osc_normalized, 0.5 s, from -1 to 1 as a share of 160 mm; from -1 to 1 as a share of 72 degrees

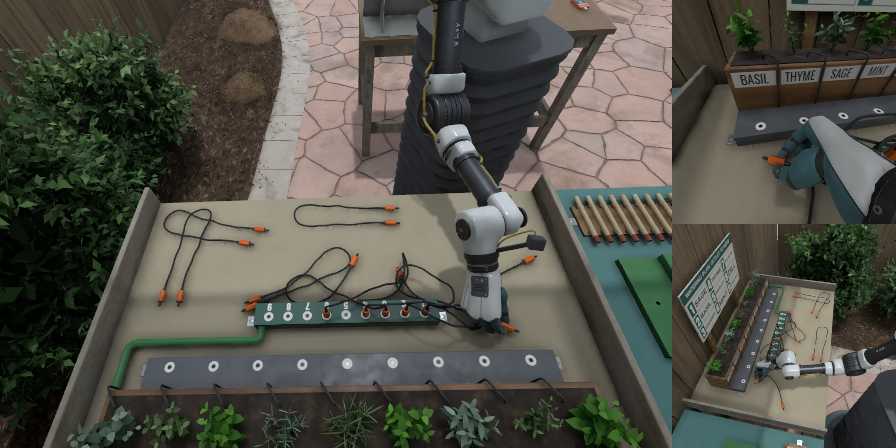R 621 -320 26, 41 39 -82, 68 -73 -1, 2, tips 15 33 125, 16 57 126, 7 44 68, -10 40 60, -21 40 54. Base. Camera 729 -700 758, -54 16 -83, 34 94 -4

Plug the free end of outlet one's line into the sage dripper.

[-0.005, -0.095, 0.221, -0.186, -0.017, 0.184, 1.00, -0.001, -0.037, 0.018, -0.003, 0.035, 0.023, 0.000, 0.001, -0.011, 0.001, 0.013, -0.008, -0.004, 0.011, -0.009, 0.000, 0.000, 0.000]
